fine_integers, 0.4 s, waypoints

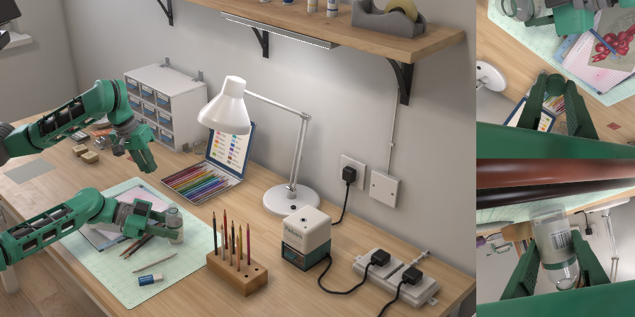R 538 75 48, 95 -8 -31, 8 100 0, 45. L 461 186 171, 30 6 -95, -83 50 -24, 27. Base. Camera 693 -1123 956, 1 86 -50, 100 -3 -3
53842,7485,4773,793,18847,-524,4497,46083,18572,17072,-14282,24576,-1509,2663,0,0,0

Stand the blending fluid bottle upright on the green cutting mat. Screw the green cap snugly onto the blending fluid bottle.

53862,7451,4674,793,18851,-521,4119,52232,8461,16592,-19831,24117,-132,2090,8,-2,-5
